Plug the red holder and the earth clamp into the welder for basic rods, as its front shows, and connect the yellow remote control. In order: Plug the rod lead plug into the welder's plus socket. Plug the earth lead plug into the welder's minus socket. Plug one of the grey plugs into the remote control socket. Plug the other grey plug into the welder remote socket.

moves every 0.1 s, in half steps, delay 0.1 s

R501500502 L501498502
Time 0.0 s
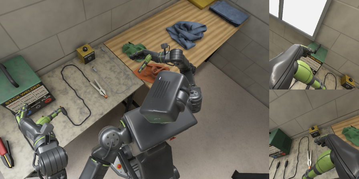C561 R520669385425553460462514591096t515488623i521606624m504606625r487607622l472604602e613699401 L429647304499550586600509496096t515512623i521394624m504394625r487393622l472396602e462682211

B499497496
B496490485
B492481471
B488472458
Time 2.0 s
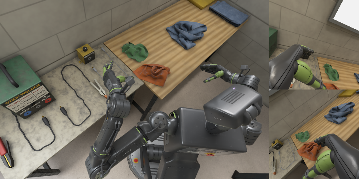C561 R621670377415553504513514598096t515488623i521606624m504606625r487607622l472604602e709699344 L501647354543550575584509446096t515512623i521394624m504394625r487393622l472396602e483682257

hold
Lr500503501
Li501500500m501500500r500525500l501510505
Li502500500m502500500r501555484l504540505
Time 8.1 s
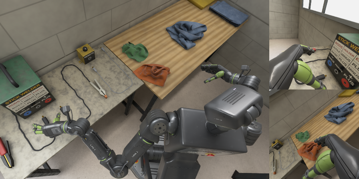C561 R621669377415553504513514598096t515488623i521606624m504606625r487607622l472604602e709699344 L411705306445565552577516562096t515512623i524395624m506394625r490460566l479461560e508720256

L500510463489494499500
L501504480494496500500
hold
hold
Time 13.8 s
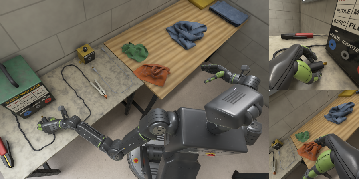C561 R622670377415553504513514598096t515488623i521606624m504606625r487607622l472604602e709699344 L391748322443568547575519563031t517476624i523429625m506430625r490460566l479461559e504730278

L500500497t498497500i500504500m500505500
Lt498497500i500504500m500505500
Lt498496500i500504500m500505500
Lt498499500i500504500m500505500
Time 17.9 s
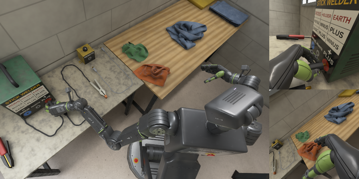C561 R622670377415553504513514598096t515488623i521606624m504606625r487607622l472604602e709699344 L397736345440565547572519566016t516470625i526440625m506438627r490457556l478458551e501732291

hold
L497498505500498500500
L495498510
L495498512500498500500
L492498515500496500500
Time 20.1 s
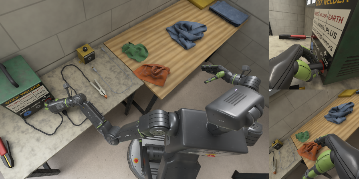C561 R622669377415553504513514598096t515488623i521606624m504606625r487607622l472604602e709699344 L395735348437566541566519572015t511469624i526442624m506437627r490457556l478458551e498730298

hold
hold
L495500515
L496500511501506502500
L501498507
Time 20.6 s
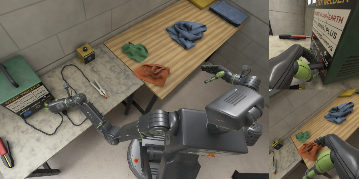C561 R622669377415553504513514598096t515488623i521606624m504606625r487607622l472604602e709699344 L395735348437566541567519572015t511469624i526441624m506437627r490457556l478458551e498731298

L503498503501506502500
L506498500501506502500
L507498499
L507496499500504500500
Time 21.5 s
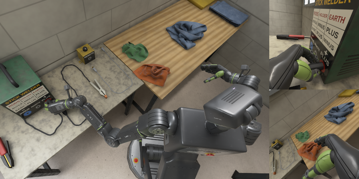C561 R621670377415553504513514598096t515488623i521606624m504606625r487607622l472604602e709699344 L395736347438565544570520569015t514470625i526441625m506437627r490457556l478458551e499731295

hold
hold
L502496499
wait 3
Lt508449470i493523489m499529484
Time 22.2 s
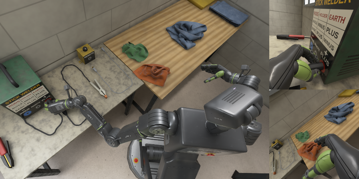C561 R621670377415553504513514598096t515488623i521606624m504606625r487607622l472604602e709699344 L395736347438565544570519569015t514470625i526441625m506437627r490457556l478458551e499731295

L504498499t506462482i496513494m499519489r500501502l500501501
L506496498t502491496i498497499m500500496r500501504l501502506
Lt501511500i498484501m501488498r500502509
L505496496t501514500i498483501m501487499r500501505l500501504
Lt501516500i498486501m501487500l500501503
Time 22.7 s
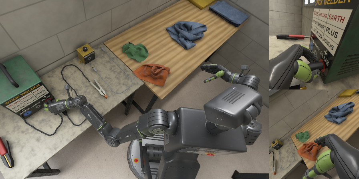C561 R621670377415553504513514598096t515488623i521606624m504606625r487607622l472604602e709699344 L396735347438565544570520569039t515479624i524425626m506426625r490459563l479460557e499731295

Lt500507500i499495500m501495500r500500502
Li499500500m501500500r500501503l500500502
Lt500499500i500501500m500502500r500500502l500500502
Li500501500r500500502
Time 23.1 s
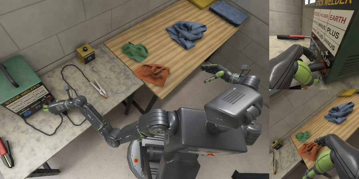C561 R621670377415553504513514598096t515488623i521606624m504606625r487607622l472604602e709699344 L395736347438565544570519569045t515483624i523423626m507423625r490459565l478461559e499731295

Lt500499500
hold
L505494496
L514478488
L526464478
L545462466499502498500
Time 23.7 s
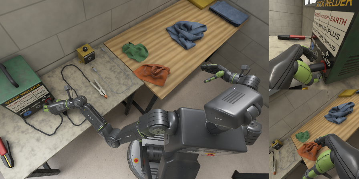C561 R621670377415553504513514598096t515488623i521606624m504606625r487607622l472604602e709699344 L397733345438565544570519569044t515483624i523424626m506424625r490459566l478461560e501732292

L559472459499504498500e532512451
L575490455497504497500e548516442
L579506457497504497500e560518444
L576520465497504497500e564518452
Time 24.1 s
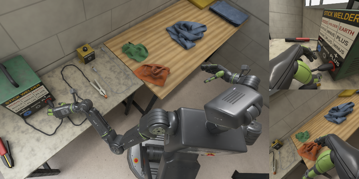C561 R621669377415553504513514598096t515488623i521606624m504606625r487607622l472604602e709699344 L411729336440567545572519567044t515483624i523424626m506424625r490459566l478461560e510735281

L560530477497504497500e555514463
L529532496
L501526510499502498500
L494514511
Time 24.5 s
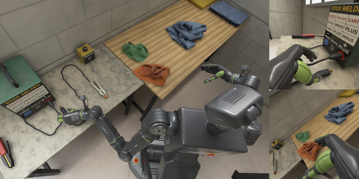C561 R622670377415553504513514598096t515488623i521606624m504606625r487607622l472604602e709699344 L421735333442568545573519565044t515483624i523424626m506424625r490459566l478461560e518738277

hold
L501498502
hold
L497502503t500499500i500501500
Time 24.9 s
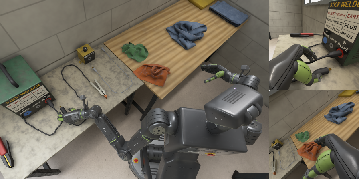C561 R621670377415553504513514598096t515488623i521606624m504606625r487607622l472604602e709699344 L420737334443568545574519565044t515483624i523424626m506424625r490459566l478461560e517738278

L483514514t500493499i500504499m500503499r500500499l501500499
L471526525t500499500i500501500m500501500l501500500
L471536525t501491499i500505499m500504499r500500498l500500499
L480540520t500502500i500499500m500499501r500501500l500500501
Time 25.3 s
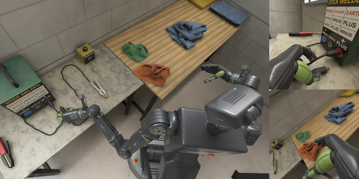C561 R622670377415553504513514598096t515488623i521606624m504606625r487607622l472604602e709699344 L416741337443568545574519565038t515479624i523426625m506427624r490459566l479461559e515738282

L489536512r500500501e501502507
L495532507500502500500t499505501m501496502e503502500
L498526504i500500501e504502499
hold
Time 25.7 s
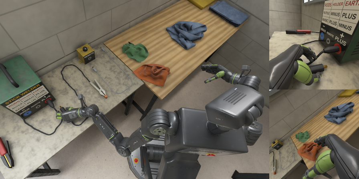C561 R622670377415553504513514598096t515488623i521606624m504606625r487607622l472604602e709699344 L414746339441567545573521565042t515481624i525424625m507425625r490460566l479461560e516739283

L498520501m499499501l500500499
hold
Lt500494500i499507500m499505501
L497516500m499505500
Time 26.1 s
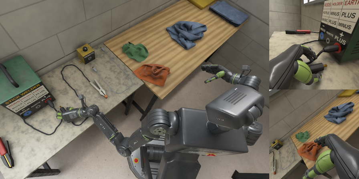C561 R622670377415553504513514598096t515488623i521606624m504606625r487607622l472604602e709699344 L414746339441567545573521565041t515480625i525424626m507425626r490460566l479461559e516739283

Li499507500m499506500
Lt500495500i499507500m499506500
L498516501t500496500i500507500m499506500
Lt500496500i500507500m499500500
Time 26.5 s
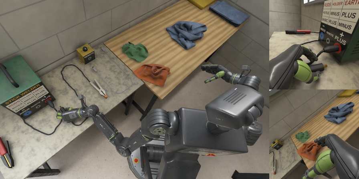C561 R622670377415553504513514598096t515488623i521606624m504606625r487607622l472604602e709699344 L414746339441567545573521565029t515474625i524432626m508428626r490460566l479461559e516739283

Lt500495500i500507500
Lt500495500i500507500
Lt500495499i500507499
Lt501489497i499508497m498506499r500500499
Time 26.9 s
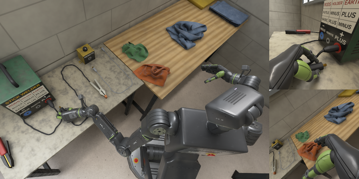C561 R622670377415553504513514598096t515488623i521606624m504606625r487607622l472604602e709699344 L414746339441567545573521565022t515470625i524439627m508427625r490460566l479461559e516739283

Lt503469488i497517493m498516496r500500497l500500498
Lt506455475i495525488m497524491
Lt508454471i494527486m498524490r500500497l501500497
L501518502t508459473i494527486r500500497
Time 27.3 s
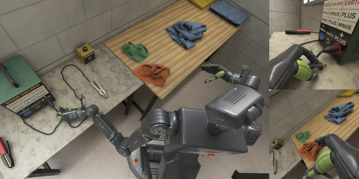C561 R622669377415553504513514598096t515488623i521606624m504606625r487607622l472604602e709699344 L414745339441567545573521565010t514461622i524440626m507430624r490460564l479461558e516739283

Lt507461474l501499498
Li493529486m497524490r499500497l500499498
L500510503t506461474l500500498
L501486502i493530486m496525490r500500497l500500498
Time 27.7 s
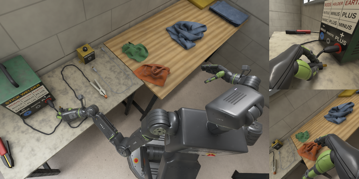C561 R622670377415553504513514598096t515488623i521606624m504606625r487607622l472604602e709699344 L414746338441567545573521565009t516459622i525440626m509430624r490460560l479460555e516739283

L503456500
L505432496t506470480i495520490r500499497l500499498e475486490
L507416486t507476484m501515494l500499498e473482484
L515428466t501516509i502493504m503494505r500500503l500500502e489486472
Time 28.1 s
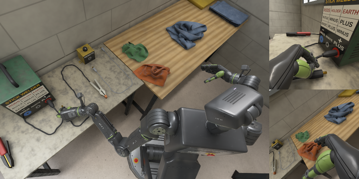C561 R621670377415553504513514598096t515488623i521606624m504606625r487607622l472604602e709699344 L415733337443568545574519565000t514445616i522454622m504442621r490459557l478459552e511736282

L514460467t501513508i502497503m502497504r500501509l500502508e501492477
Lt501510507i501499502m500500503e502498490
Lt502507504i500499500m500504500
Lm500505500
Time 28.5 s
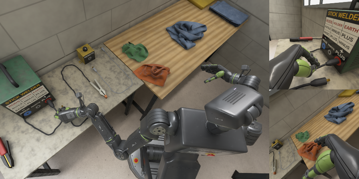C561 R622670377415553504513514598096t515488623i521606624m504606625r487607622l472604602e709699344 L416728333443568545574519564000t513455623i524450626m506440625r490460565l478461559e511735279

L506498500500502500500t502514501i501488501m500496500
L517496498500504500500t502524500i502475500m500483500
L526496499500506500500t502522500i501478500
L528496499500508500500i499485499m500489500
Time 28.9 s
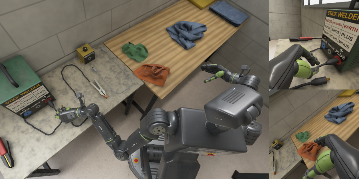C561 R621670377415553504513514598096t515488623i521606624m504606625r487607622l472604602e709699344 L418728333444568546575519563022t515471624i525435626m506432625r490460566l478461560e513736277

L525500502500508500500
L517508507500506500500
L512516511500506500500
L509516513
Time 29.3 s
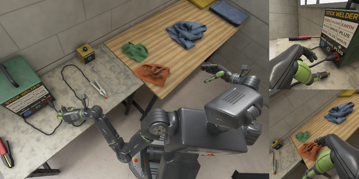C561 R622669377415553504513514598096t515488623i521606624m504606625r487607622l472604602e709699344 L423729334446569549578519559039t515480624i523426626m506426625r490460566l478461560e517736275

L508516512500504500500
L502514511
L497512508e499498498
L495508507
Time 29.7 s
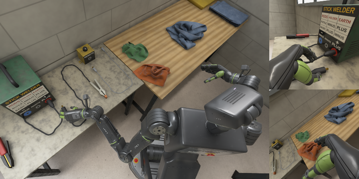C561 R622670377415553504513514598096t515488623i521606624m504606625r487607622l472604602e709699344 L424733337448569551580519557039t515481624i523426626m506426625r490460566l478461560e518737275

L497506505
L498504504
hold
hold
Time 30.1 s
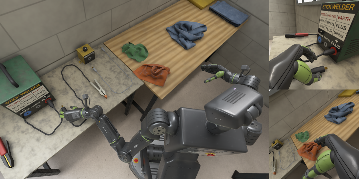C561 R621670377415553504513514598096t515488623i521606624m504606625r487607622l472604602e709699344 L423735337448569550580519557039t515481624i523426626m506426625r490460566l478461560e517737276

L493514514i500501500
L484530524t500495500i500503500m500502500r500500499l501500499
L473532518t500499500i500501500m500501500r500499500l501500500
L469526504r500499500
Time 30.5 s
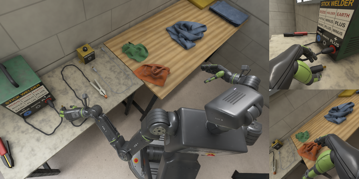C561 R622670377415553504513514598096t515488623i521606624m504606625r487607622l472604602e709699344 L420739340448569551580519557036t515478624i523428626m506427625r490460566l479461560e516738279

L475526495r500500501
L488528492e502500496
L496530495e506502495
L499532496
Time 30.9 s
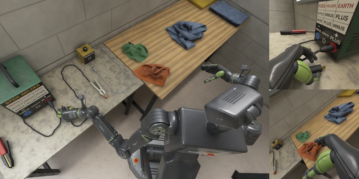C561 R622670377415553504513514598096t515488623i521606624m504606625r487607622l472604602e709699344 L416744340447568551580520557037t515479624i523427626m507428625r490460566l479461560e516738280

L500522497
Lm499498501
L499506498502500499500
Lm498498501
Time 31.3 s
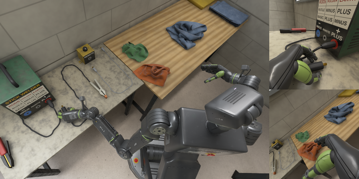C561 R622670377415553504513514598096t515488623i521606624m504606625r487607622l472604602e709699344 L416747340447568551580520557037t515479624i523427626m507427625r490460566l479461560e517738280

hold
Ll500499500
Lt499501501m499499500
Lt499497501i500505500m500505500
L499502498t499496501m500506500
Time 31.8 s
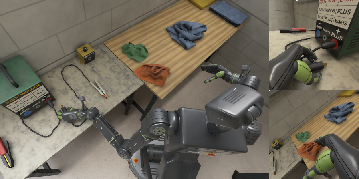C561 R622670377415553504513514598096t515488623i521606624m504606625r487607622l472604602e709699344 L416747340447568551580520557036t516479625i523428626m506428626r490460566l479461560e517738280

Lt499495500i500506500m500506500
Lt499494500i500506500m500506500
Lt499493500i500506500m500506500
Li500506500m500506500
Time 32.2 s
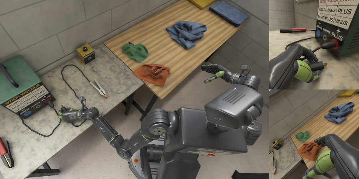C561 R622670377415553504513514598096t515488623i521606624m504606625r487607622l472604602e709699344 L415748340447568551580520557022t516472625i524435626m506436626r490460566l479460560e517738280

Lt500491498i500505499m500505498r500500499
Lt502470488i498516494m499516493r500500497l500500498
Lt505453475i496525489m498524487
Lt507449469i495528487m498527485r500500497l500500497
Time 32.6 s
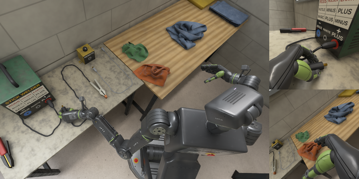C561 R622670377415553504513514598096t515488623i521606624m504606625r487607622l472604602e709699344 L415748340447568551580520557018t516470625i523438625m507437626r490460564l479460558e517738280

Lr500500497
Lr500500497l501500498
L502500499t506450469i494527488m497527485r500500497l501499498
Lt506449469r500500497l500499498
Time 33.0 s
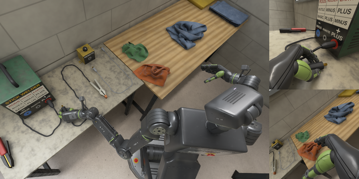C561 R622670377415553504513514598096t515488623i521606624m504606625r487607622l472604602e709699344 L415748340447568551580520557016t516470625i526439625m507437626r490460561l479460556e517738280

L502498499
L502474499i493527488m497528485r500499497l500500498
L502444496
L506420495e474482486
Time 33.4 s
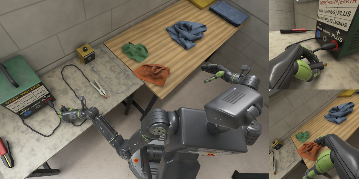C561 R621670377415553504513514598096t515488623i521606624m504606625r487607622l472604602e709699344 L416740339447568551580519557016t516470625i526440626m507438626r491459558l479459553e516737279

L509410489t507448468i493527487m498529484r499499498l500499498e471480483
L514420464500498500500t506452474i493524489m498526486e486482472
L515442439t505457479i494522491m498524488l500499498e503486460
L484470427500494500500t506453475i494524490m499526487r500498499e501484462
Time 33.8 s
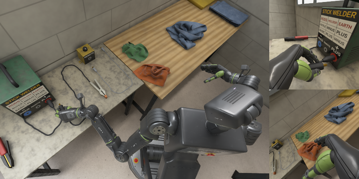C561 R621670377415553504513514598096t515488623i521606624m504606625r487607622l472604602e709699344 L418727332447568550579519558016t515470625i525440626m507438626r490458556l478458552e513734273

L444494427500490500500t507449471i494527488m498528485l500500499e485480476
L422504430500490500500t508447468i494528487m497529484
L418508431500490500500t508445467m498530483
L418508434500490500500
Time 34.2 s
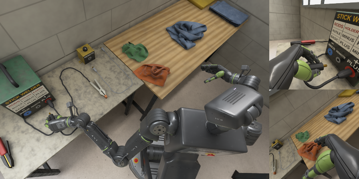C561 R621669377415553504513514598096t515488623i521606624m504606625r487607622l472604602e709699344 L403728316444569546575519563015t514471625i526442626m506438627r490457555l478458551e508729270

L422508444498490501500e461476505
L429514474498492501500e458478516
L437520507
L448520529
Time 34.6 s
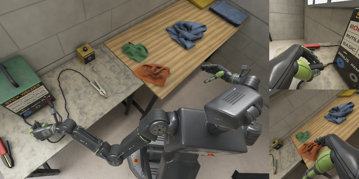C561 R621669377415553504513514598096t515488623i521606624m504606625r487607622l472604602e709699344 L386731310442569544572519567015t514471625i526442626m506438627r490457555l478458551e499725273

L461520540500498500500
L468516539
L475512532
L487506519
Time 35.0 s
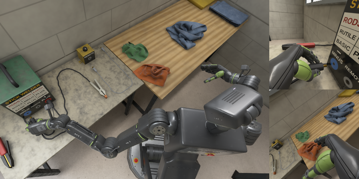C561 R621670377415553504513514598096t515488623i521606624m504606625r487607622l472604602e709699344 L378735317441569543571519567015t514471625i526442626m506438627r490457555l478458551e493723282

hold
hold
hold
L497496505504496505500
L492496509507492508500
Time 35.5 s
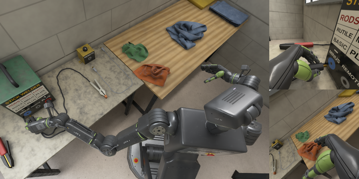C561 R621670377415553504513514598096t515488623i521606624m504606625r487607622l472604602e709699344 L377736318440567543570519569015t514471625i526442626m506438627r490457555l478458551e493724284

L489496512505494506500
L491498514
L492498512
L492498509
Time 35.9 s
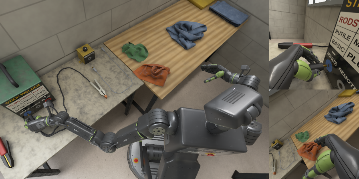C561 R621670377415553504513514598096t515488623i521606624m504606625r487607622l472604602e709699344 L375736321437565543568519571015t514471625i526442626m506438627r490457555l478458551e492724288

L491494511
L492496512
hold
hold
